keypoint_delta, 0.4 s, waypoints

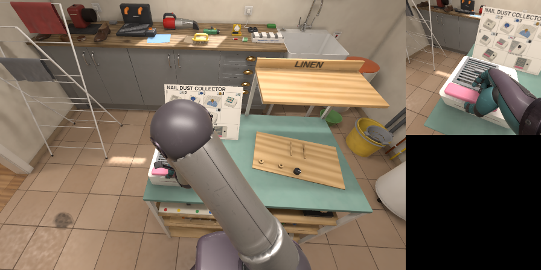R -152 733 412, -49 87 4, 8 0 100, 28, tips 15 17 124, 15 76 125, 7 43 74, -10 40 65, -22 39 58. Base. Camera 846, 0 76 64, 100 0 0

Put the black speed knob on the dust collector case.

R564447500491497518510498523t500500500i500500500m500500500r500500500l501500502 B500500500
